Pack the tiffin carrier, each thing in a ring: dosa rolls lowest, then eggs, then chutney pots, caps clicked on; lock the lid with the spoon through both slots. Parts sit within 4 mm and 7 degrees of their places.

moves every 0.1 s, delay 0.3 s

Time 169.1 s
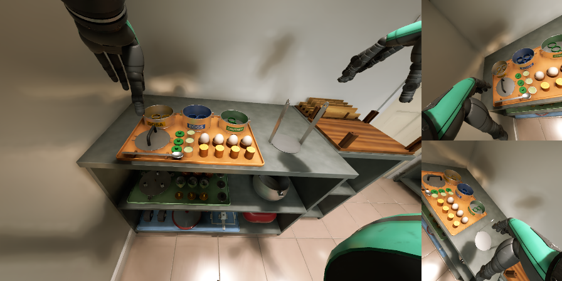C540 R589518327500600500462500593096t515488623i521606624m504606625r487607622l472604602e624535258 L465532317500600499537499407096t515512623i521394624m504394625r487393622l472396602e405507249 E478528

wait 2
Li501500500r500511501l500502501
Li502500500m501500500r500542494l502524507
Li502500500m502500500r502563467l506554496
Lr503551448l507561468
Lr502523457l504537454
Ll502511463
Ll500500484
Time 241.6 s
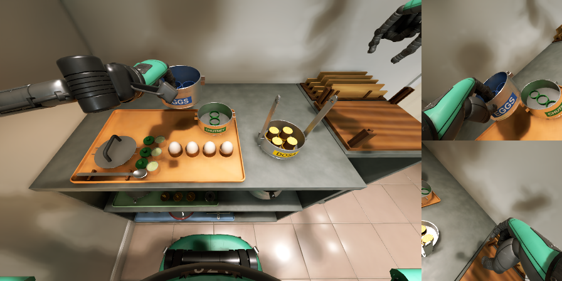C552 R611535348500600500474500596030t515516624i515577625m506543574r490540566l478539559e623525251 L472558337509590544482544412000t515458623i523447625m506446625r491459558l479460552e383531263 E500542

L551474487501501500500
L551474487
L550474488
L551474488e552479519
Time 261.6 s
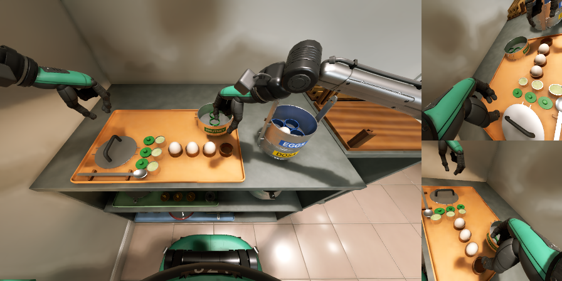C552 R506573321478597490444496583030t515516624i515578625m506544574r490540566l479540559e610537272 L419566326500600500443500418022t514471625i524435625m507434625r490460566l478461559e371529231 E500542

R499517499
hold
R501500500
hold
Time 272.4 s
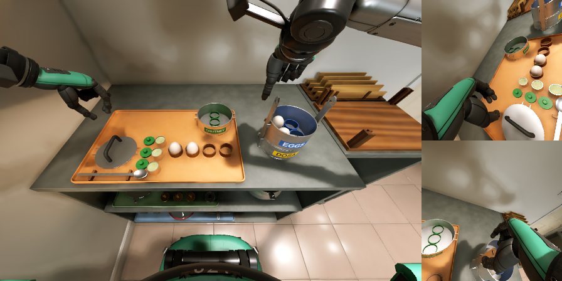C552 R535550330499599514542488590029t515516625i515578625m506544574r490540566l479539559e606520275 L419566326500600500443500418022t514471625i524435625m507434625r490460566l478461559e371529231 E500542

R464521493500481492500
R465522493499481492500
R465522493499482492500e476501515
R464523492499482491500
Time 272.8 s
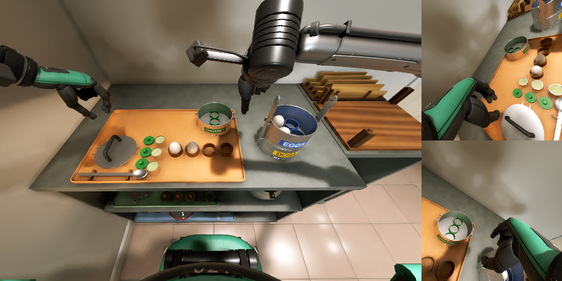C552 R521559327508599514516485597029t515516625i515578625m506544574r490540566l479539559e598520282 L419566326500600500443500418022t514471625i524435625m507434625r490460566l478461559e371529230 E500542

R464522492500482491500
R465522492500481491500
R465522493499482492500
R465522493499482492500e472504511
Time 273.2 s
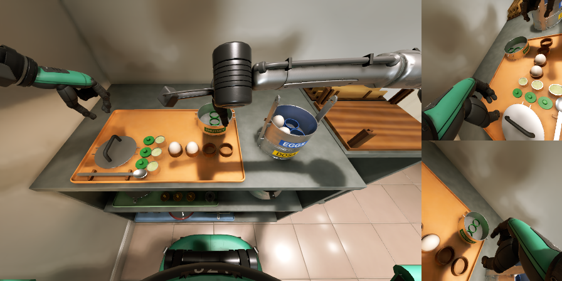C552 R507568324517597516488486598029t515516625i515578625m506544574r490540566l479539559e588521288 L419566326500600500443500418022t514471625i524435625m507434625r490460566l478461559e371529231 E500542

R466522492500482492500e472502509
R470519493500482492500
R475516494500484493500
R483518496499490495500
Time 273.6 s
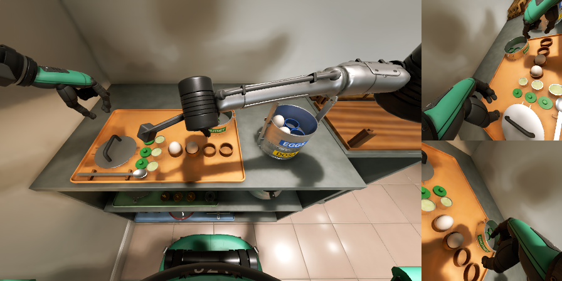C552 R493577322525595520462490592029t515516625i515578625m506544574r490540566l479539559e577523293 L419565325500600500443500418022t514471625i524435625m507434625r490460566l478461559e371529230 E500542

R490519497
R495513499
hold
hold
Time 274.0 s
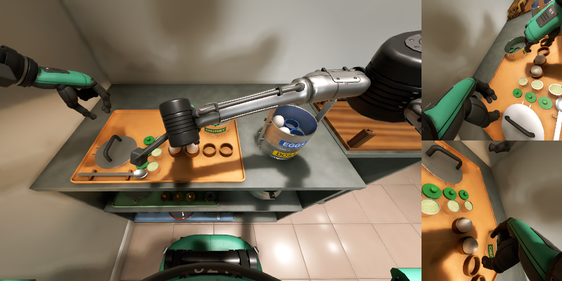C552 R484585320529592525445495584029t515516625i515578625m506544574r490540566l479539559e568525296 L419566326500600500443500418022t514471625i524435625m507434625r490460566l478461559e371529231 E500542

hold
R500508500
R499517500
R499522500e496508501
R500521499
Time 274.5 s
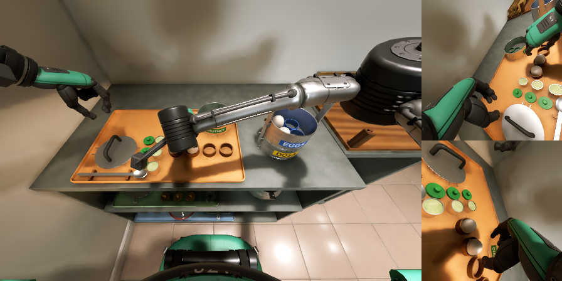C552 R483587320529592525445495584029t515516625i515578625m506544574r490540566l479539559e566527296 L419566326500600500443500418022t514471625i524435625m507434625r490460566l478461559e371529231 E500542

R500519499
R500517500
R500510500
hold
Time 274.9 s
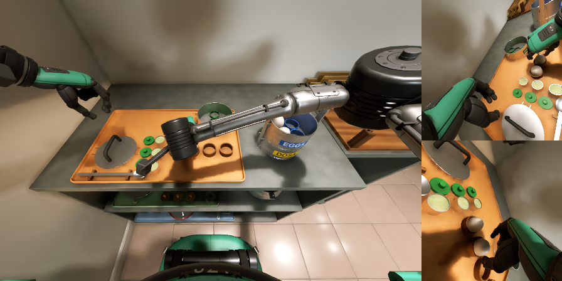C552 R483595320529592525445495584029t515516625i515578625m506544574r490540566l479539559e565530296 L419566326500600500443500418022t514471625i524435625m507434625r490460566l478461559e371529230 E500542

hold
Rt500503500i500497500
Rt500509500i500491500
Rt500505500i500493500
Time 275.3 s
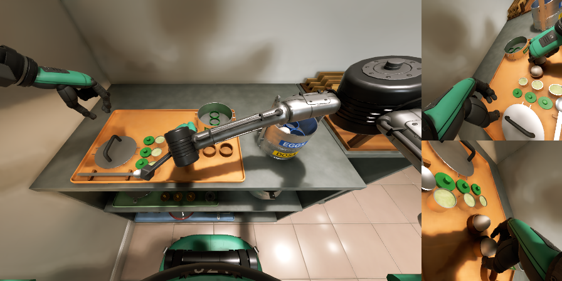C552 R482600320529593525445495584029t515516625i515578625m506544574r490540566l479539559e564532296 L419566326500600500443500418022t514471625i524435625m507434625r490460566l478461559e371529230 E500542

Rt501506499i501495499m500500499r500500499l500500499
Rt501506499i501495499m500500497r500500497l500500497
Rt501507499i501494499
Rm500500497r500500497
Rm500500497r500500497l500500498
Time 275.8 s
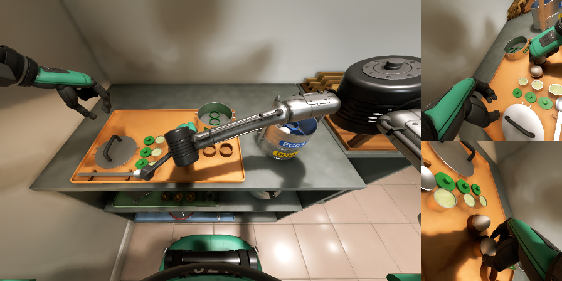C552 R483600320529593525445495584022t515521625i515573626m506543574r490540566l479539559e564532296 L419566326500600500443500418022t514471625i524435625m507434625r490460566l478461559e371529231 E500542

Rm500500497l500501498
Rm500500497r500501498l500501498
hold
R500498500
R500486500
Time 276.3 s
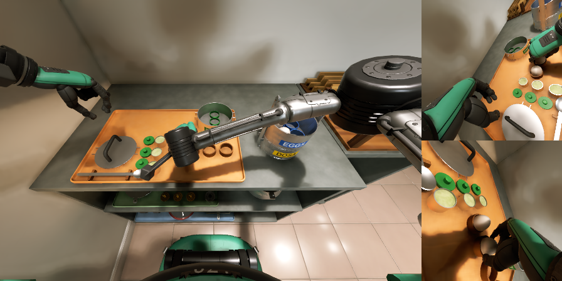C552 R483600320529593525445495584022t515522625i515572625m506544568r490540561l478540555e564532296 L419566326500600500443500418022t514471625i524435625m507434625r490460566l478461559e371529231 E500542

R500471500
R500455500e505477499
R501447500r500501499e506473498
R501442500e505470496
R502442500
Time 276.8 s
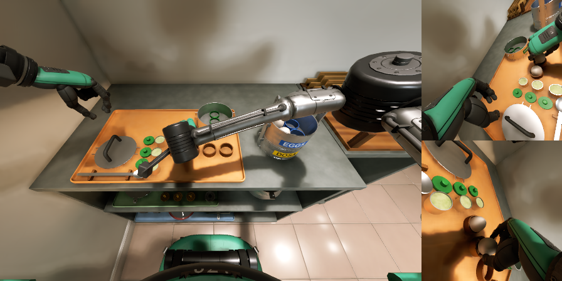C552 R483594320529593525445495584021t515522625i515572625m506544567r490541560l478541554e565530296 L419566326500600500443500418022t514471625i524435625m507434625r490460566l478461559e371529230 E500542

R507442501
R513445502
R523449504e524478489
R532454505500499499500
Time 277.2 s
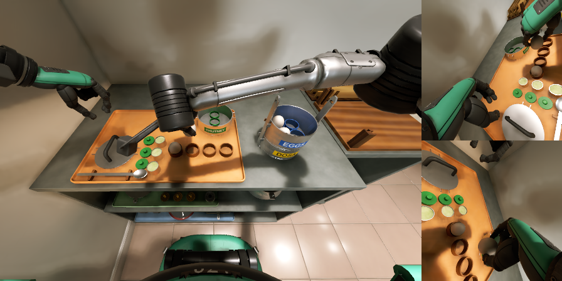C552 R483572320529593525445494584021t515522625i515572625m506544567r490542559l478541554e568519295 L419566326500600500443500418022t514471625i524435625m507434625r490460566l478461559e371529230 E500542

R541462506499498499500
R548471508499497499500 L501500499
R553480509499497499500
R555487510499497499500
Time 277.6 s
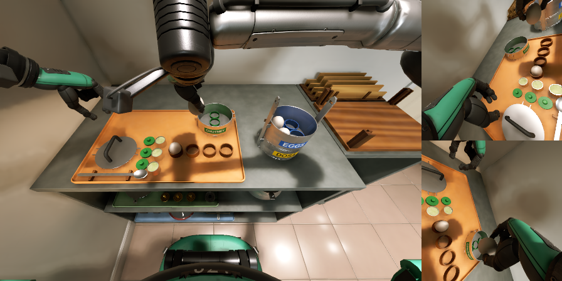C552 R491551321529592525445494583021t515522625i515572625m506544567r490542559l478541554e577511291 L419566326500600500443500418022t514471625i524435625m507434625r490460566l478461559e371529231 E500542

R556492510499497499500e546509469
R556493509499497499500e544510465
R557494509499497499500e539513464
R557493509499497499500e535514463
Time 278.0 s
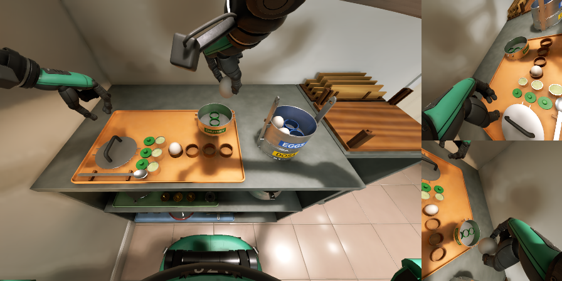C552 R509543324528592525442496581021t515522625i515572625m506544567r490542559l478541554e596513282 L419566326500600500443500418022t514471625i524435625m507434625r490460566l478461559e371529231 E500542

R557496510499497499500e530512463
R556497510499497499500
R555504509498497499500
R553513509498497499500
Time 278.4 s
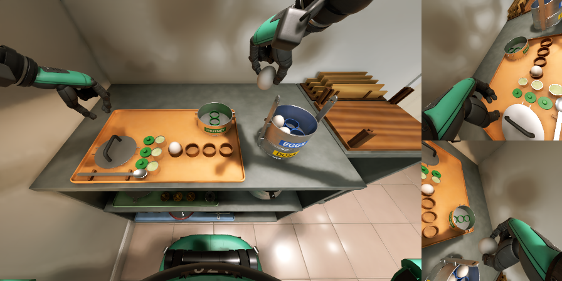C552 R535539329528592526437498578021t515522625i515572625m506544567r490542559l478541554e613517267 L419566325500600500443500418022t514471625i524435625m507434625r490460566l478461559e371529230 E500542

R547526508499498499500
R539538506
R527547504
R516551502
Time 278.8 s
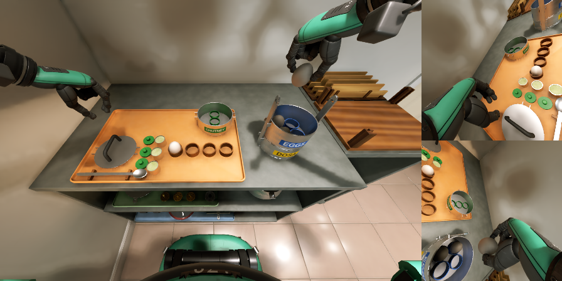C552 R557541332528593525434500575021t515522625i515572625m506544567r490542559l478541554e622522252 L419565325500600500443500418022t514471625i524435625m507434625r490460566l478461559e371529230 E500542

R507545501
R502534500
R500518500
hold
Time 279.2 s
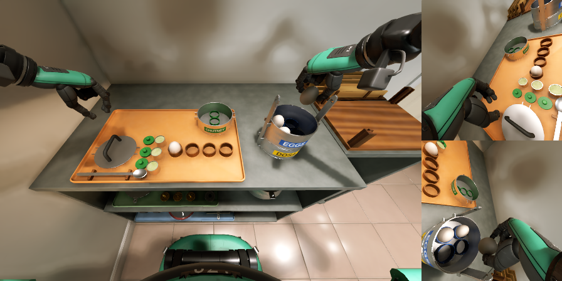C552 R570559335528593525433500575021t515522625i515572625m506544567r490542559l478541554e626528242 L419565325500600500443500418022t514471625i524435625m507434625r490460566l478461559e371529230 E500542

R500500500
hold
R500502500
R500511500
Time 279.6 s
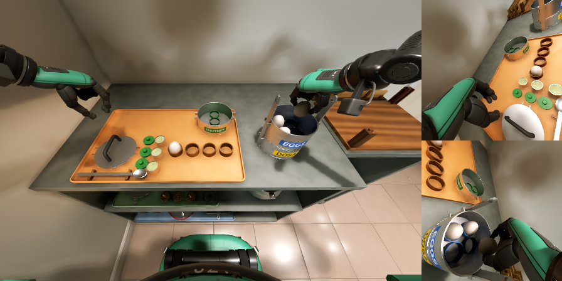C552 R570568335528593525433500575021t515522625i515572625m506544567r490542559l478541554e626530240 L419566325500600500443500418022t514471625i524435625m507434625r490460566l478461559e371529230 E500542

R500521501
R499527501
R500527501501500501500
R500522500
R500516499
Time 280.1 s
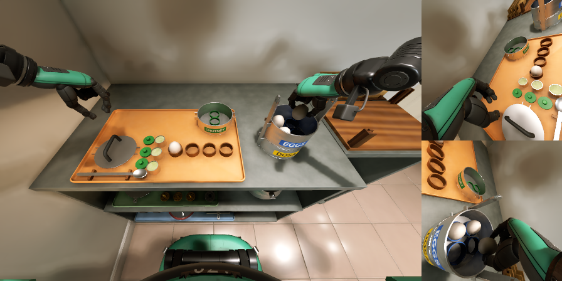C552 R570572335528593525433500575021t515522625i515572625m506544567r490542559l478541554e626530240 L419566325500600500443500418022t514471625i524435625m507434625r490460566l478461559e371529230 E500542

R500509499
R500505500t501505499i500496499
R500502500t500502500i500499500
Rt500499500i500501500
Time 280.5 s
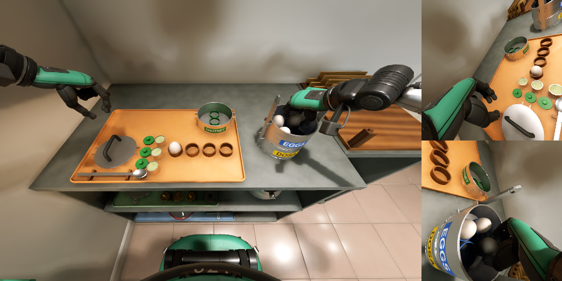C552 R570582335528593526434499575021t515522625i515572625m506544567r490542559l478541554e626532240 L419566325500600500443500418022t514471625i524435625m507434625r490460566l478461559e371529230 E500542

Rt500498500i500501500
Rt500498500i500502500
Rt500497500i500502500
Rt500497500i500503500
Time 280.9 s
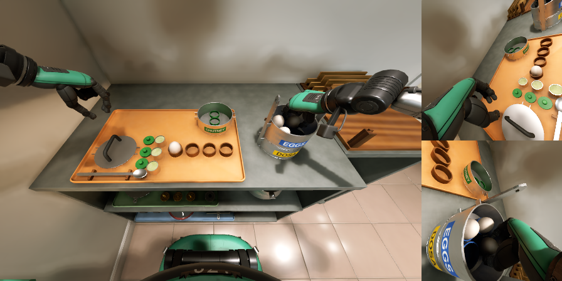C552 R570583335528593526433499575022t515521625i515573625m506544567r490542559l478541554e626532240 L419566325500600500443500418022t514471625i524435625m507434625r490460566l478461559e371529230 E500542

Rt500497500i500502500m500500502r500499502l500500501
Rm500500504r500500502l500499503
Rm500500505r500500503l500499504
Rm500500505r500500503l501499503
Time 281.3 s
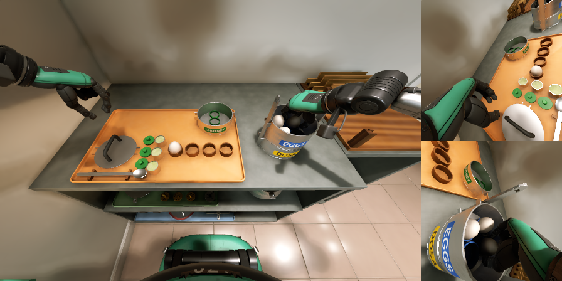C552 R570583335528593526433499575026t515519625i515575625m506544567r490542559l478541554e626532240 L419566325500600500443500418022t514471625i524435625m507434625r490460566l478461559e371529230 E500542

Rl501499502
Rr500500502
Rm500500501r500500502l500500501
hold
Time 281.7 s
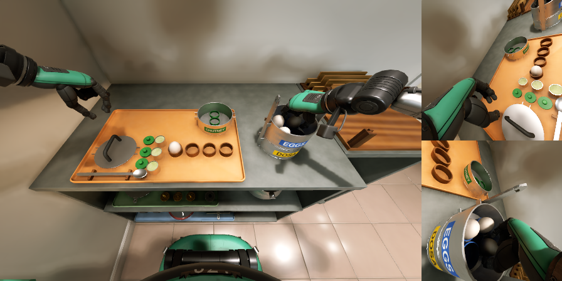C552 R570583335528593526433499575029t515516625i515577625m506543571r490542562l478540557e626532240 L419566325500600500443500418022t514471625i524435625m507434625r490460566l478461559e371529230 E500542

R500498500r500499501
R500487500r500499501
R500473500
R500457500
R500449500e499489505
R499445500e498488507
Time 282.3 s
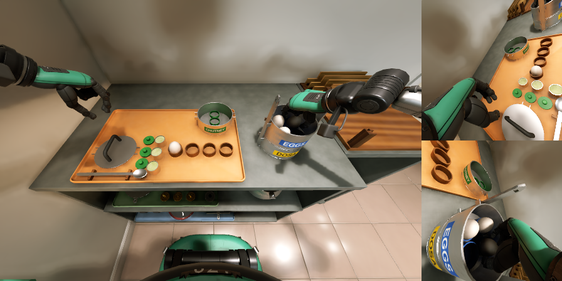C552 R570583335528593526433499575029t515516625i515577625m506543574r490541565l479539559e626532240 L419566325500600500443500418022t514471625i524435625m507434625r490460566l478461559e371529230 E500542

R496445500e497488510
R488447498
R480451497i500501500
R466464495499501500500
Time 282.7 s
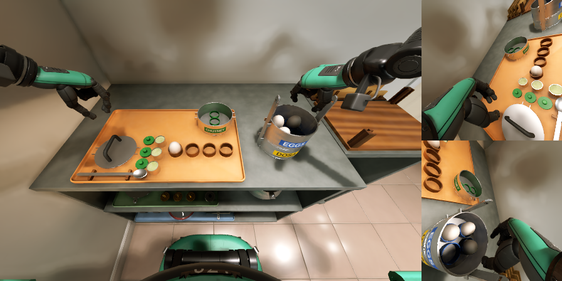C552 R570562335528593526433499575029t515516625i515577625m506543574r490540566l479539559e626528241 L419566325500600500443500418022t514471625i524435625m507434625r490460566l478461559e371529230 E500542

R455478494500502501500
R448495493500502501500
R447506492500503501500e484490531
R448514492500503501500
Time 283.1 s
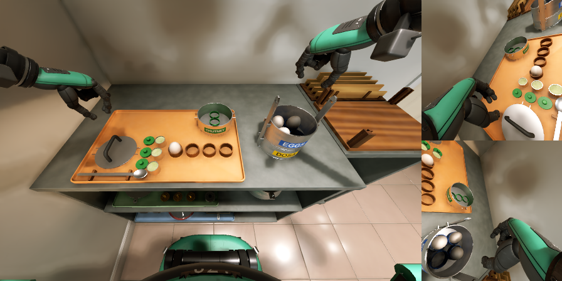C552 R562544334527593526434499575029t515516625i515577625m506543574r490540566l479539559e623524249 L419566326500600500443500418022t514471625i524435625m507434625r490460566l478461559e371529231 E500542

R448515492
R448517492500502501500
R448517492500502502500
R448517492500502502500e468496533
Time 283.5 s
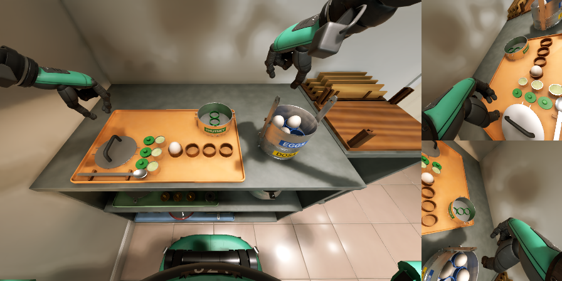C552 R544544331527593524436498577029t515516625i515577625m506543574r490540566l479539559e616520263 L419566325500600500443500418022t514471625i524435625m507434625r490460566l478461559e371529231 E500542

R448517492500502501500e462495533
R448517492501502501500e459495531
R448517492501502501500
R448517492500502501500
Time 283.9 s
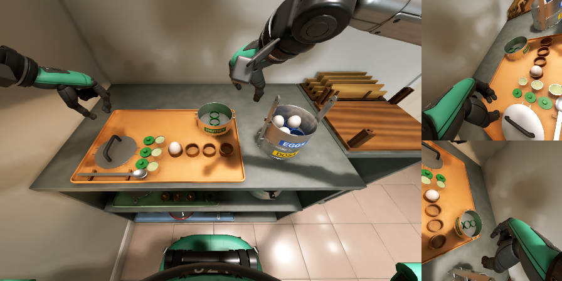C552 R523550328526594523439497579029t515516625i515577625m506543574r490540566l479539559e604519277 L419566325500600500443500418022t514471625i524435625m507434625r490460566l478461559e371529230 E500542

R448516492500502502500
R449517492
R450518492501502501500e450503515
R452523492500502501500e451505511
